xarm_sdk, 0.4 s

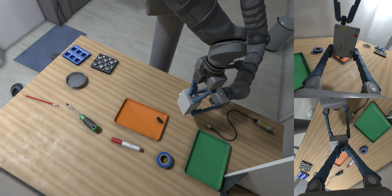R 495 -31 984, -1 2 -100, 98 21 -1, 14. L 477 -8 883, 17 -98 -1, -98 -17 0, 69. Camera 791 -312 1517, -49 16 -86, 16 98 10
right.set_servo_cartesian([495.0, -30.5, 983.8, -179.5, -1.1, 102.2])
right.set_gripper_position(95)
left.set_servo_cartesian([476.9, -7.9, 882.5, 144.7, -89.6, -44.7])
left.set_gripper_position(471)

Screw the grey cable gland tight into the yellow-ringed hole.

right.set_servo_cartesian([495.0, -30.8, 983.7, -179.5, -1.0, 104.1])
right.set_gripper_position(171)
left.set_servo_cartesian([476.7, -7.5, 882.8, 98.4, -89.9, 1.7])
left.set_gripper_position(404)
